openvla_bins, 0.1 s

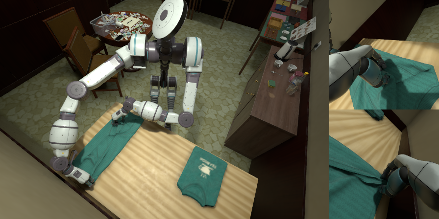R -539 490 1059, -10 62 78, 86 44 -24, 30, tips 22 34 153, 30 85 154, 6 84 154. L -392 103 1328, -5 56 83, 90 -33 27, 29, tips 21 -34 153, 30 -84 154, 6 -83 154. Base. Camera 2012, 5 -56 -83

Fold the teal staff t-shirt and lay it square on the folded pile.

127 128 128 128 128 128 100 128 129 127 128 126 128 128 128 128 127 128 128 128 128 128 100 128 127 128 128 129 128 128 128 128 128 128 128
